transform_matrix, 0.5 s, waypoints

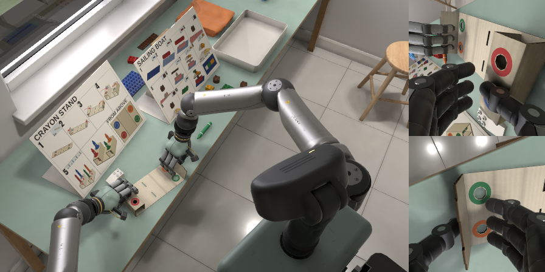R 617 -173 35, 0 29 -96, 2 96 29, 26, tips 0 -25 144, 23 19 146, 0 19 146, -23 19 146. L 629 25 71, 9 -83 -55, -4 55 -84, 6, tips 0 12 145, 23 -11 147, 0 -11 147, -23 -11 147. Base. Camera -32 379 1336, 41 -45 -79, -71 -71 3
right matrix: -1.000 0.020 0.004 0.617 0.020 0.957 0.288 -0.173 0.002 0.288 -0.958 0.035; gripper: 0.026; thumb: 0.000 -0.025 0.144; index: 0.023 0.019 0.146; middle: 0.000 0.019 0.146; ring: -0.023 0.019 0.146
left matrix: -0.995 -0.039 0.089 0.629 -0.096 0.547 -0.832 0.025 -0.016 -0.836 -0.548 0.071; gripper: 0.006; thumb: 0.000 0.012 0.145; index: 0.023 -0.011 0.147; middle: 0.000 -0.011 0.147; ring: -0.023 -0.011 0.147
base: 0.000 0.000 0.000

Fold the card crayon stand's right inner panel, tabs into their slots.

right matrix: -1.000 0.014 0.010 0.617 0.017 0.778 0.629 -0.167 0.002 0.629 -0.778 0.039; gripper: 0.068; thumb: 0.000 -0.046 0.145; index: 0.023 0.042 0.147; middle: 0.000 0.042 0.146; ring: -0.023 0.042 0.146
left matrix: -0.997 -0.039 0.073 0.627 -0.082 0.544 -0.835 0.026 -0.007 -0.838 -0.546 0.061; gripper: 0.024; thumb: 0.000 0.030 0.149; index: 0.023 -0.012 0.147; middle: 0.000 -0.012 0.147; ring: -0.023 -0.012 0.147
